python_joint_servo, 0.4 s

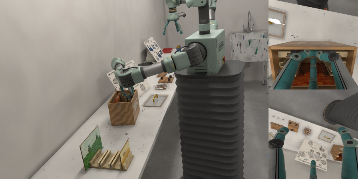R joints -8 127 24 97 -92 119 70, 372 -427 488, 0 0 -100, 0 100 0, 142, tips 0 -82 147, 71 41 147, -71 41 147. L joints 75 28 -75 84 -137 127 151, 502 144 160, -24 -4 -97, -75 65 16, 1, tips 0 8 145, 5 -1 145, -10 -5 145. Torso joints 477. Base. Camera -354 1520 786, 48 -81 -34, -87 -47 -13
right.servo_j([-0.142, 2.223, 0.417, 1.700, -1.597, 2.069, 1.226])
right.gripper.move(0.142)
right.move_thumb(0.000, -0.082, 0.147)
right.move_index(0.071, 0.041, 0.147)
right.move_middle(-0.071, 0.041, 0.147)
left.servo_j([1.302, 0.488, -1.312, 1.473, -2.388, 2.219, 2.631])
left.gripper.move(0.001)
left.move_thumb(0.000, 0.008, 0.145)
left.move_index(0.005, -0.001, 0.145)
left.move_middle(-0.010, -0.005, 0.145)
torso.move(0.477)
base.move(0.000, 0.000, 0.000)

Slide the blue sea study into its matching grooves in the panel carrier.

left.servo_j([1.293, 0.483, -1.313, 1.449, -2.377, 2.215, 2.616])
left.gripper.move(0.004)
left.move_thumb(0.000, -0.001, 0.140)
left.move_index(-0.008, 0.006, 0.136)
left.move_middle(0.003, 0.002, 0.137)
